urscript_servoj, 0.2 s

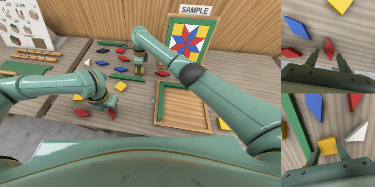R joints 70 -4 -55 51 88 -120 5, 572 -5 27, -1 2 -100, 98 -17 -1, 53. L joints 70 43 -82 139 109 -121 120, 301 147 51, -1 1 -100, -24 -97 -1, 57. Torso joints 318. Base. Camera 139 -1 486, 48 -1 -88, -2 -100 0
servoj([1.2270, -0.0754, -0.9671, 0.8963, 1.5278, -2.0874, 0.0829]) # right
rq_move(131) # right
servoj([1.2135, 0.7497, -1.4355, 2.4212, 1.9077, -2.1108, 2.1026]) # left
rq_move(124) # left
set_torso([0.318])
set_base([0.000, 0.000, 0.0000])

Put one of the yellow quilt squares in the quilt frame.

servoj([1.2434, -0.0646, -0.9569, 0.9359, 1.5773, -2.1511, 0.1364]) # right
rq_move(154) # right
servoj([1.2137, 0.7496, -1.4358, 2.4218, 1.9076, -2.1110, 2.1035]) # left
set_base([0.000, 0.000, -0.0002])
